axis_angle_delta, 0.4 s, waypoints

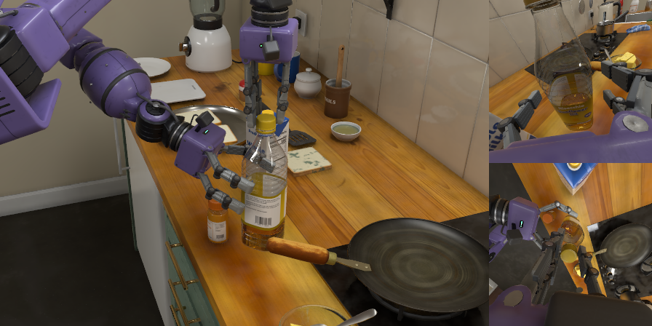R 339 -547 311, 0 0 -100, 21 -98 0, 34. L 325 -539 163, 0 -94 -34, -100 0 0, 116. Camera -584 -923 763, 79 36 -49, 42 -91 0

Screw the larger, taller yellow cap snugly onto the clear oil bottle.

right position: 0.0 0.0 0.1; rotation: 0.00 0.98 -0.19 0.1; gripper: 0.0
left position: 0.0 -0.7 -0.2; rotation: -0.65 -0.27 0.71 0.2
